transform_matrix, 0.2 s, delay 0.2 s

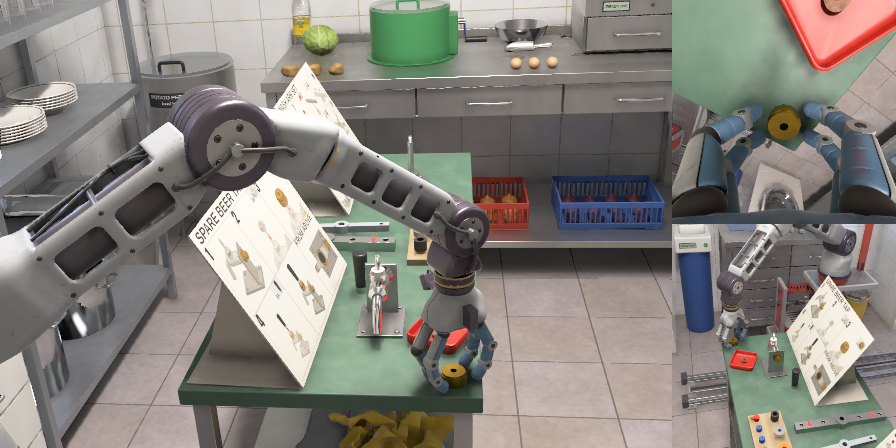R 630 -587 19, 0 1 -100, 53 -85 -1, 45, tips 18 -31 146, 18 30 146, -18 30 146, -18 -30 146. Camera -429 -574 754, 90 13 -41, 11 -99 -7
matrix: 0.848 0.529 -0.003 0.630 0.529 -0.848 0.010 -0.587 0.003 -0.010 -1.000 0.019; gripper: 0.045; thumb: 0.018 -0.031 0.146; index: 0.018 0.030 0.146; middle: -0.018 0.030 0.146; ring: -0.018 -0.030 0.146

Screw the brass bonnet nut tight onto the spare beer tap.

matrix: 0.844 0.537 -0.003 0.630 0.537 -0.844 0.009 -0.587 0.003 -0.009 -1.000 0.018; gripper: 0.036; thumb: 0.018 -0.027 0.146; index: 0.018 0.025 0.146; middle: -0.018 0.026 0.146; ring: -0.018 -0.025 0.146
